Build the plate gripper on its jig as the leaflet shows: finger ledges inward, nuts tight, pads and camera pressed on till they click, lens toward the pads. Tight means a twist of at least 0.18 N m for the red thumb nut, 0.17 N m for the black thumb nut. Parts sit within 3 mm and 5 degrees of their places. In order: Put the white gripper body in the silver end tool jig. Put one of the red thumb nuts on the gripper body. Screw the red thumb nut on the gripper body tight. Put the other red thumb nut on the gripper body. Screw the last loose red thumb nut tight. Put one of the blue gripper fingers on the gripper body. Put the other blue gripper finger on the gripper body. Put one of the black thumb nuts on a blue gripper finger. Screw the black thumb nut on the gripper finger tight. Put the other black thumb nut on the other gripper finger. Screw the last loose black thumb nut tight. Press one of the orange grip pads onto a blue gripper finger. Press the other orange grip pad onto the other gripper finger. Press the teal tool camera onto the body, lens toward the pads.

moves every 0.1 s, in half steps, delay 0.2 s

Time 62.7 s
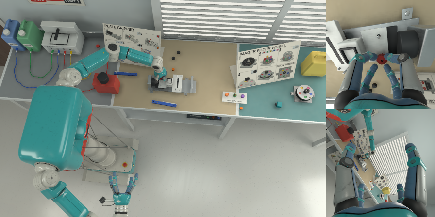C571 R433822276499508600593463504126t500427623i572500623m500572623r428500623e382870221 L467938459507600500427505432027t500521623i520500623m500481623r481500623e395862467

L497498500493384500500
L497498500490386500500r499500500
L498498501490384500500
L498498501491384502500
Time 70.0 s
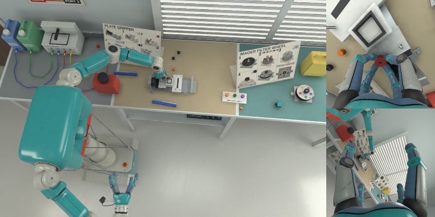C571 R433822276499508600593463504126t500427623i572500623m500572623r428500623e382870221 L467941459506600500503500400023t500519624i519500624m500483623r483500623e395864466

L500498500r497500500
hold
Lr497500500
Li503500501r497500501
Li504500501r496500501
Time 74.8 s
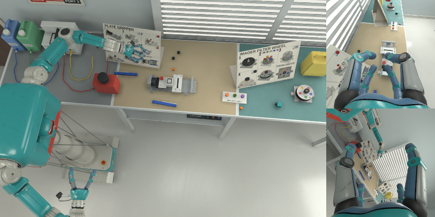C571 R383822281499508600593463504126t500427623i572500623m500572623r428500623e332870225 L442871466583556501541441431030t500522623i522500623m500478623r478500623e329847487

L467526530469476518500
L455544544458466527500
L450558553452456533500m500499500
L440566560448446537500
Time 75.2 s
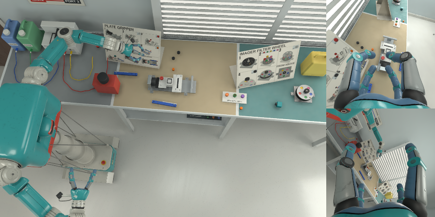C571 R383822281499508600593463504126t500427623i572500623m500572623r428500623e332870225 L436877472575566501558435452038t500525623i525500623m500474623r474500623e327847488

L431566562448438537500
L419558566448428537500
L411546565450422533500
L405536559453414531500
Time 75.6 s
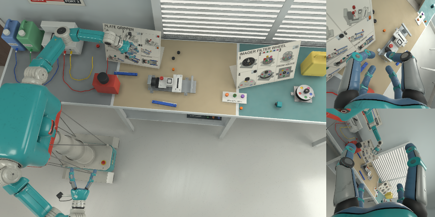C571 R383822281499508600593464504126t500427623i572500623m500572623r428500623e332870225 L421892485553585501584447511038t500526623i525500623m500474623r474500623e321847490

L400526553458412527500
L397516550461408522500
L396510548464404519500
L398506544469404518500
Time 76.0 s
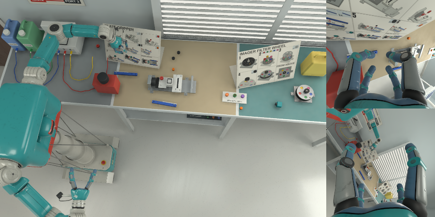C571 R383822281499508600593464504126t500427623i572500623m500572623r428500623e333870225 L399899497535594500562477575038t500526623i525500623m500474623r474500623e308842494

L400506543472404519500e438472507
L399508546473402518500e438488504
L398512547476398515500
L399512546481400514500
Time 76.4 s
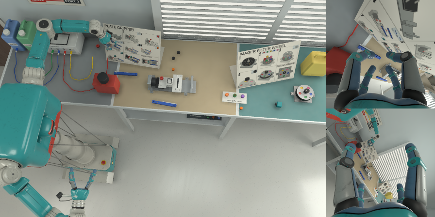C571 R383823281499508600593464504126t500427623i572500623m500572623r428500623e333870225 L377901507522598500495501600038t500526623i525500623m500474623r474500623e295836495

L399518549482398516500
L404526552485398514500
L410534553488398514500
L415548557491400514500
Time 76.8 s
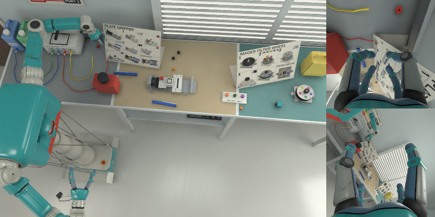C571 R383822281499508600593463504126t500427623i572500623m500572623r428500623e333870225 L355905517512599500427509568038t500526623i525500623m500474623r474500623e282837494

L426566561494402512500
L447582560497418510500
L469590556498436507500
L491586544501460504500
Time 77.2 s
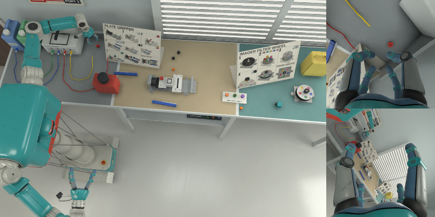C571 R383822281499508600593463504126t500427623i572500623m500572623r428500623e333870225 L339919529502600500400502505038t500526623i525500623m500474623r474500623e280842494

L502578533500478503500
L511558522500490500500
L511540514
L506522508
